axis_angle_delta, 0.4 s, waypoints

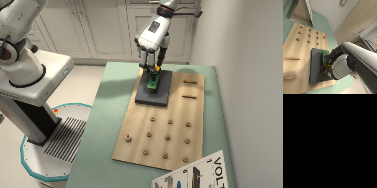R 654 144 112, 2 0 -100, -39 -92 0, 25, tips 19 44 176, 34 91 178, 9 91 178, -14 57 89, -30 56 80. Camera 829 -446 670, -25 59 -77, 94 33 -5

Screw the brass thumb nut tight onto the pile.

position: 0.1 0.1 -0.3; rotation: 0.04 0.08 -1.00 7.3; gripper: 2.8; thumb: 0.1 -0.1 0.0; index: 0.0 0.1 0.0; middle: 0.0 0.2 0.0; ring: 0.0 0.0 0.1; little: 0.0 0.0 0.0
